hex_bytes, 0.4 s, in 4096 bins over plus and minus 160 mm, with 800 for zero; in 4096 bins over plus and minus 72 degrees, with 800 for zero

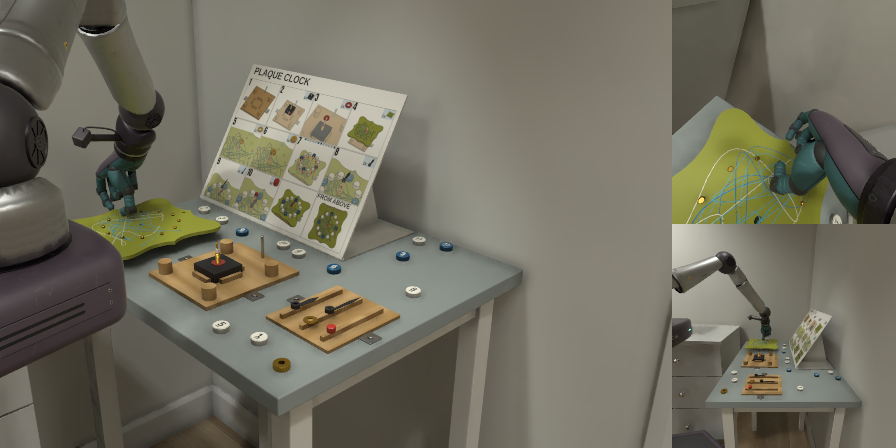R -402 486 1261, 7 100 -7, -69 10 72, 23, tips 16 20 108, 17 72 108, 6 45 64, -10 43 57, -22 42 52. Base. Camera 507, 1 37 93, 100 -2 0

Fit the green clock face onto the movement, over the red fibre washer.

7FE6E1643800800800EA0800800800800800800800800800800800800800800800800800800
